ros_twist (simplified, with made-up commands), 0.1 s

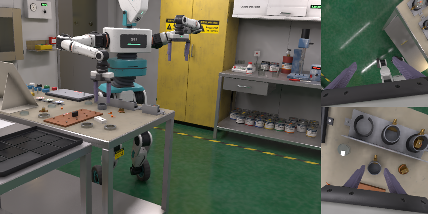R 474 -359 53, 0 0 -100, 79 62 0, 68. L 382 219 272, 0 0 -100, 0 -100 0, 128. Base. Camera 2217 -1032 512, -82 51 -25, 51 86 5

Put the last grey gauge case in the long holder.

right_twist: {linear: {x: 0.000, y: 0.000, z: -0.046}, angular: {x: 0.00, y: 0.00, z: 0.00}}
right_gripper: {position: 0.068}
left_twist: {linear: {x: 0.000, y: 0.000, z: 0.000}, angular: {x: 0.00, y: 0.00, z: 0.00}}
left_gripper: {position: 0.128}
cmd_vel: {linear: {x: 0.000, y: 0.000}, angular: {z: 0.00}}
